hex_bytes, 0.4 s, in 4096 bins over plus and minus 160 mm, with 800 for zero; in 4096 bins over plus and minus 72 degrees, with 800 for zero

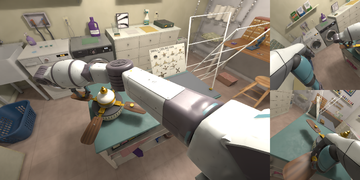R -382 566 497, 0 100 0, 95 -1 30, 16, tips 21 39 153, 34 76 156, 9 75 155. L -593 130 61, 0 100 0, 42 0 -91, 119, tips 21 14 152, 30 -130 154, 6 -130 154. Base. Head -25 46. Camera 688, 0 72 69, 100 0 0

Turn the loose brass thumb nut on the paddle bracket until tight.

8048057FF7FA7FE5F7D0D7FD7C08037FD8488037F6846808800800800800800800000800800800800800800800800800800800800800800
